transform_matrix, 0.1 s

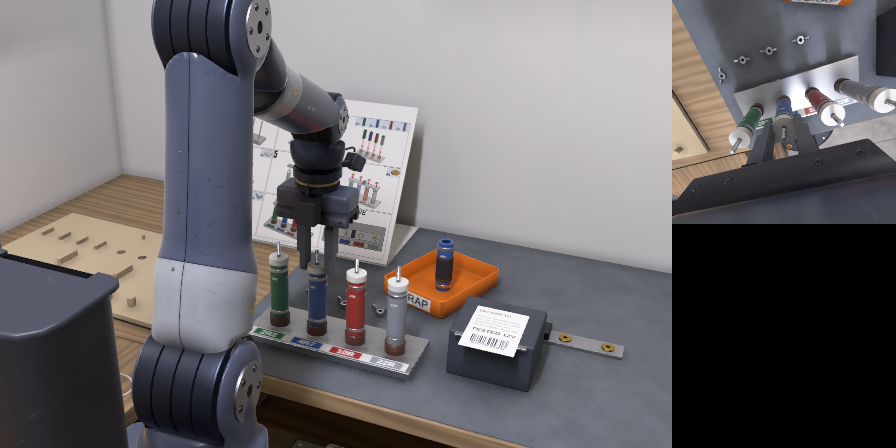R 426 32 134, 0 0 -100, 0 -100 0, 29. Camera -504 -400 652, 84 36 -41, 40 -92 1
matrix: 1.000 0.004 0.000 0.426 0.004 -1.000 -0.001 0.032 0.000 0.001 -1.000 0.134; gripper: 0.029

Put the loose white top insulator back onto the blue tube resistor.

matrix: 1.000 0.004 0.000 0.426 0.004 -1.000 -0.001 0.031 0.000 0.000 -1.000 0.132; gripper: 0.042
